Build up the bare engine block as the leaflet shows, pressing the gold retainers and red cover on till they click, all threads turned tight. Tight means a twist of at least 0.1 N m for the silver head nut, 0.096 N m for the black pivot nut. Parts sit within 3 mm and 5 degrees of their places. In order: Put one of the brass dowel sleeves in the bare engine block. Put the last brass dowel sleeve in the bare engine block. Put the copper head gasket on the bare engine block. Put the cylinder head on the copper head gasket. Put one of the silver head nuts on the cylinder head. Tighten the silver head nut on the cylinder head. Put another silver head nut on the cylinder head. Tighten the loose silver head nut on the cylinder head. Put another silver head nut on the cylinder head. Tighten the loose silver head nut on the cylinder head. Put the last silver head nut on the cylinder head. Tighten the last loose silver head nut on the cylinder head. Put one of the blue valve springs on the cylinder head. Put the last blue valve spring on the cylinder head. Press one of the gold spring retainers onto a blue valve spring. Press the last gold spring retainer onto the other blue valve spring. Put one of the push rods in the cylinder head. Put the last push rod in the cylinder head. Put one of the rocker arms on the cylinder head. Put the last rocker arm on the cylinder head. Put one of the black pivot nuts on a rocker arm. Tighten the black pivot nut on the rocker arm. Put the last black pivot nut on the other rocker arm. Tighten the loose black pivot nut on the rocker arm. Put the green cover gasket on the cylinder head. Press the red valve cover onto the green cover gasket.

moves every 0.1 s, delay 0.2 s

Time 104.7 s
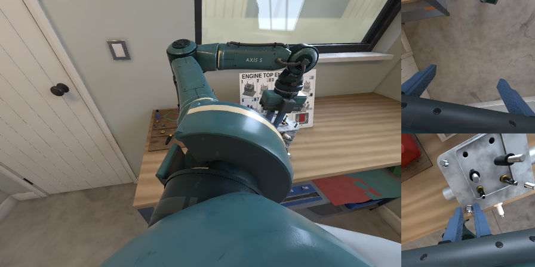C540 R562574344499600502599501515019e488520357 L386560239500600500479500402110e412511170 E423540

R501500500500445500500
R501500500500445500500
R500499500500445500500e500486495
R500500500501445499500
R500500500501445499500
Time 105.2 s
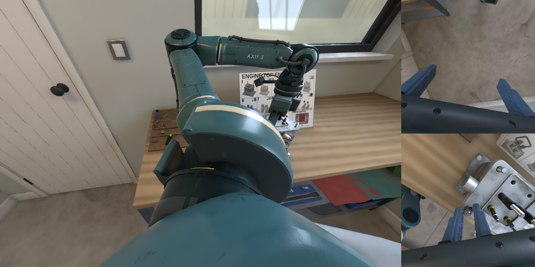C540 R562574344499600501537500593019e489514355 L386560239500600500479500402110e412511170 E423540

R500500500500445500500
R500500500500445500500
R500500500500444499500
R500500500500445499500
R500500500500445499500
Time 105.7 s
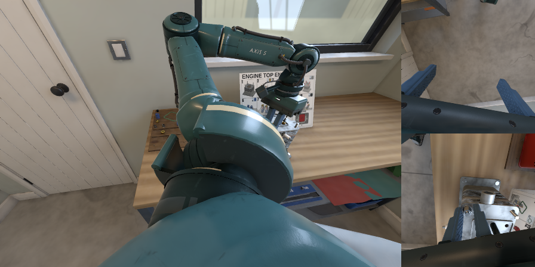C540 R562574344499600502437498578019e489506352 L386560239500600500479500402110e412511170 E423540

R501500500500446500500
R501500499500449500500
R500500500500468499500
R500499500500489499500
hold
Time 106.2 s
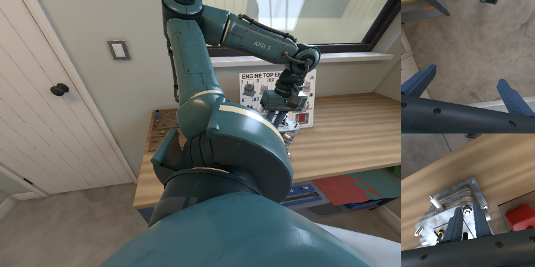C540 R562574344499600501400499492019e490498347 L386560239500600500479500402110e412511170 E423540

R500500500500500500481
hold
hold
hold
R500500500500504501500
